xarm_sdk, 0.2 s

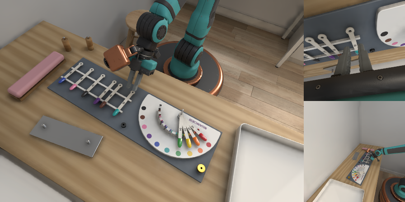R 528 -217 64, 54 -18 -83, 33 94 1, 16. Camera 959 -98 653, -55 -5 -84, -20 98 7
arm.set_servo_cartesian([527.6, -217.4, 63.6, 179.3, 34.3, 160.5])
arm.set_gripper_position(125)

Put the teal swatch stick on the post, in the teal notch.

arm.set_servo_cartesian([531.6, -220.8, 52.2, 179.7, 34.3, 160.4])
